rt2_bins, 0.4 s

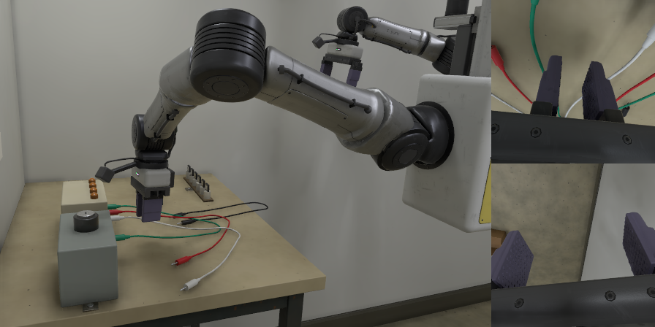R 504 59 357, 6 12 -99, 96 27 9, 94. L 266 652 78, 0 5 -100, 98 18 1, 25. Base. Camera -586 781 405, 90 -36 -24, -36 -93 5

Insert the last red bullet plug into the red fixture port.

0 128 128 128 128 128 128 0 74 90 125 128 128 172 188 128 128 128
